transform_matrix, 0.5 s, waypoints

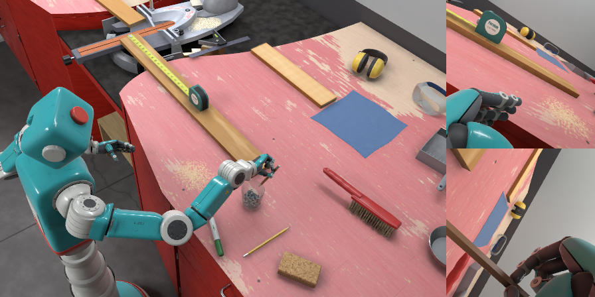R 549 -277 1089, 66 -57 -49, 69 72 7, 0, tips 10 21 72, 12 33 73, 4 29 44, -7 27 39, -14 27 35. L 261 115 978, 31 -94 -11, -94 -33 13, 63, tips 10 8 81, 14 -69 82, 3 -70 83, -8 -70 80, -19 -69 68. Camera -56 -766 2052, 42 50 -76, 80 -60 4
right matrix: -0.315 0.685 0.656 0.549 0.383 0.725 -0.573 -0.277 -0.868 0.070 -0.491 1.089; gripper: 0.000; thumb: 0.010 0.021 0.072; index: 0.012 0.033 0.073; middle: 0.004 0.029 0.044; ring: -0.007 0.027 0.039; little: -0.014 0.027 0.035
left matrix: 0.157 -0.936 0.314 0.261 -0.062 -0.326 -0.943 0.115 0.986 0.129 -0.110 0.978; gripper: 0.063; thumb: 0.010 0.008 0.081; index: 0.014 -0.069 0.082; middle: 0.003 -0.070 0.083; ring: -0.008 -0.070 0.080; little: -0.019 -0.069 0.068

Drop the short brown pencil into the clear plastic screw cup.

right matrix: -0.351 0.674 0.650 0.533 0.390 0.736 -0.553 -0.262 -0.851 0.059 -0.521 1.040; thumb: 0.011 0.025 0.070; index: 0.013 0.028 0.070; ring: -0.006 0.028 0.039
left matrix: 0.156 -0.937 0.314 0.261 -0.062 -0.326 -0.943 0.115 0.986 0.128 -0.109 0.978
